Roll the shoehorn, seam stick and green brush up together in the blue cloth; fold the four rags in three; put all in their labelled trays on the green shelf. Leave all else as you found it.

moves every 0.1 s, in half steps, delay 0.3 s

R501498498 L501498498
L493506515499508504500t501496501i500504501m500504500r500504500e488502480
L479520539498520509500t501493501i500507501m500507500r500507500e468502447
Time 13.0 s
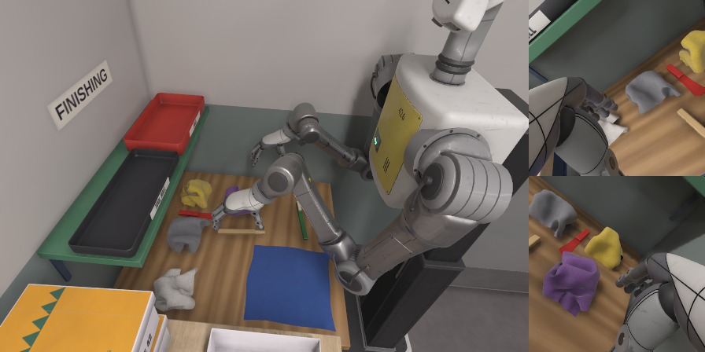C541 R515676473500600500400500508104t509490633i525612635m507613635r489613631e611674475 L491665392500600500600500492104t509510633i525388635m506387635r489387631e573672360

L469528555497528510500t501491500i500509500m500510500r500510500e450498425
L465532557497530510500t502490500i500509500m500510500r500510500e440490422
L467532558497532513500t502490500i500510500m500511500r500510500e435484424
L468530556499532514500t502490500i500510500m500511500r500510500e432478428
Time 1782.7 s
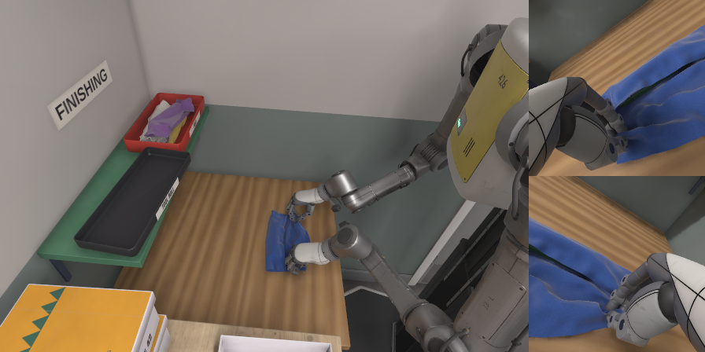C541 R542712437489599495404491525000t519550630i524564635m506563634r489560631e654645456 L539712387492599507599509489000t519451631i525437635m507439634r489441632e601645301

Rt500513494 Lt501486494m500504499
Rt500513494 Lt501486494
Rt500513494 Lt501486494
Rt500513494 Lt501485493i498514495m500504498
R498496499t500513494 L497494500t501485493
R496490499t500513494 L494488501t501485493
R493486499t500513494 L493486499t501485493
R492484501t500513494 L493486499t501485494
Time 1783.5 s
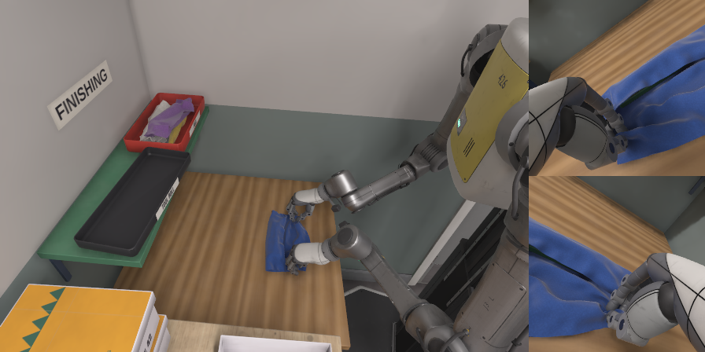C541 R542712437489599495404491525000t519550630i524564635m506563634r489560631e654645456 L539712387492599507599509489000t519451631i525437635m506440634r489442632e601645301

R493484499t500513494 L493486499t501485494
R493484499t500513494 L493484499t501485493r500501500
R493486499t500513494 L493484499t501485493i498515495m500505498
R493484499t500513494e490498513 L493484502t501485493
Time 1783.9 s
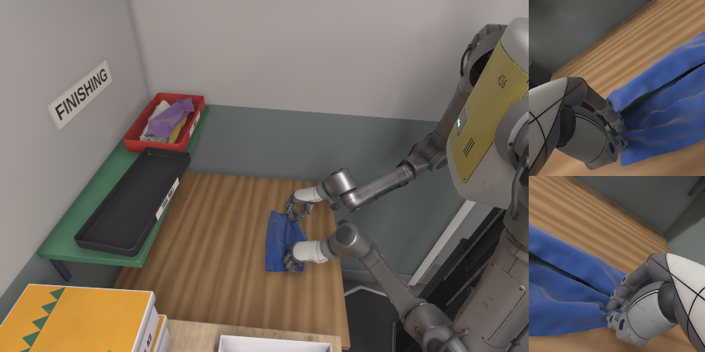C541 R541710437489599495404491526000t519550630i524564635m506563634r489560631e653645457 L538710387492599507599509489000t519451631i525437635m506440634r489442632e600645301

R493484499t500513494 L493486502t501485493
R493486502t500513494 L494486501t501484493r500501500
R497490500t500513494 L496490499t501484493m500505498
Rt500513494 Lt501484493i497515494
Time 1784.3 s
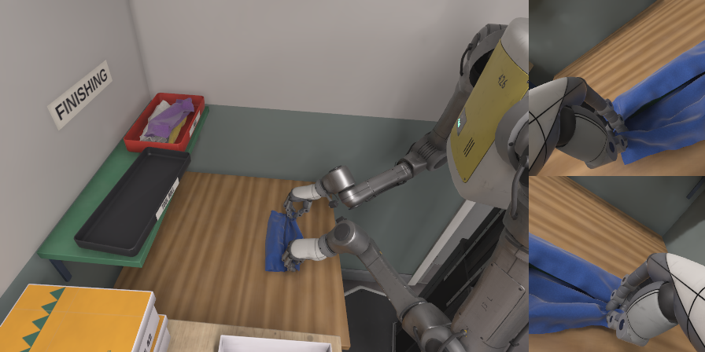C541 R539707437489599495404491525000t519550630i524564635m506563634r489560631e652645458 L536707387492599507599509489000t519451631i525437636m506441634r489443632e599645300

R501498498t500513494 Lt501484493
Rt500513494 Lt501484493
Rt500513494 Lt501483492i498516494
Rt500513494 Lt501483492
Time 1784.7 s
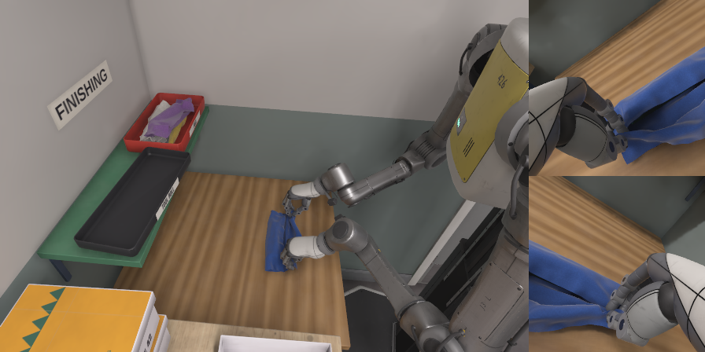C541 R538705437489599495404491525000t519550630i524564635m506563634r489560631e651645459 L535705387492599507599509489000t519451632i525437636m506441634r489443632e598645300

R497494500t500513494 L498494499t501483492m500506498
R496488502500502500500t500513494 L494488498500498500500t501483492
R495486503t500513494 L492486497t501483493e488498499
R495486503497502500500t500513494 L491486498t501483492r500501500
R492486504t500513494 L491488498500498500500t501483492
R492488504500502500500t500513494 L490488500t501482492
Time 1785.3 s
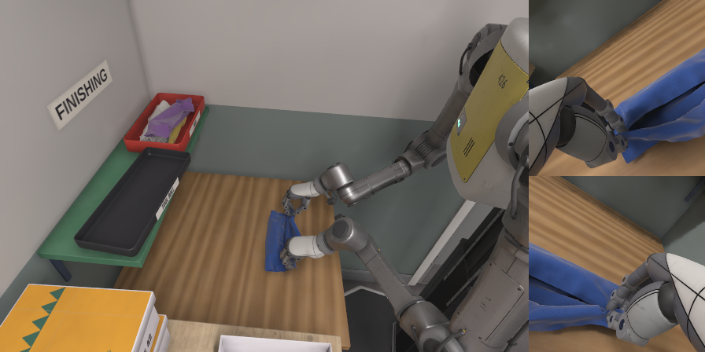C541 R537704438489599495404491526000t519550630i524564635m506563634r489560631e650645459 L534704387492599507599509489000t519451632i525437636m506441635r489444632e598645301

R492490504500502500500t500513494 L490488500500498500500t501482492
R492490501t500513494 L488490499500498500500t501483492
R492490501500502500500t500513494 L488492499t501483492m500506497
R490492500t500513494 L490494500500498500500t501482492i498517494
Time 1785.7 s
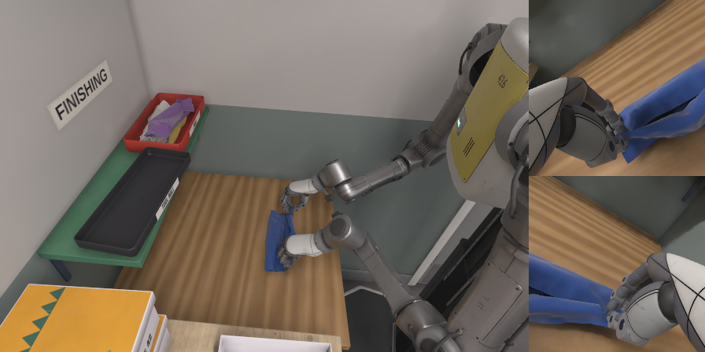C541 R536702438489599494404491527000t519550630i524564635m506563634r489560631e649644460 L532702387492599507599508491000t519451632i525437636m506441635r489444632e596645300

R489494501499502502500t500513494 L490494500t501482492
R489496501t500513494 L488496499t501482492
R489498501500500500500t500513494 L488496499t501482491m499507497r500501500
R489498501t500513494 L487496500t502482491
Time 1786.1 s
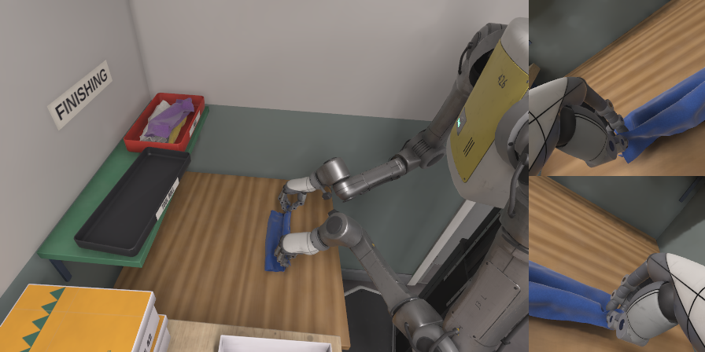C541 R533700439489599494405491529000t519550630i524564635m506563634r489560631e647645460 L529700387492599507599508492000t519451632i525437636m507441635r489445632e595645301

R486496502t500513494 L484496500t502482491
R486496502t500513494 L484498500t502481492
R486496502t500513494 L486498499t502481492
R486496502t500513494 L487498500502500501500t502481491
